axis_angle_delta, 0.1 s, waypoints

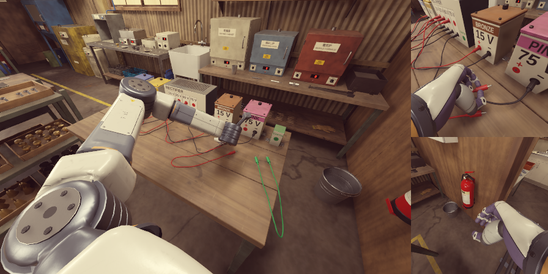R 525 -289 303, 42 28 -86, 55 -84 0, 22, tips 15 29 124, 21 65 126, 4 65 125, -12 66 122, -28 68 109. L 628 300 34, 48 -20 -85, -29 -96 6, 1, tips 18 -34 106, 19 -56 108, 6 -44 63, -10 -42 56, -22 -41 51. Base. Head 39 41. Camera 115 53 547, 59 47 -66, 62 -78 0

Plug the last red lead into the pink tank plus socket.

right position: 0.1 0.0 0.0; rotation: -0.88 0.01 0.48 0.6; gripper: 2.1; thumb: 0.0 0.0 0.0; index: 0.0 0.0 0.0; middle: 0.0 0.0 0.0; ring: 0.0 0.0 0.0; little: 0.0 0.0 0.0
left position: 4.5 -1.7 1.1; rotation: -0.45 0.06 0.89 20.7; gripper: 0.0; thumb: 0.1 -1.5 -0.8; index: 0.3 1.5 -1.0; middle: 0.0 0.0 0.0; ring: -0.1 -0.2 -0.1; little: 0.0 0.0 0.0
base: 0.0 0.0 0.0
head: 0.2 0.4
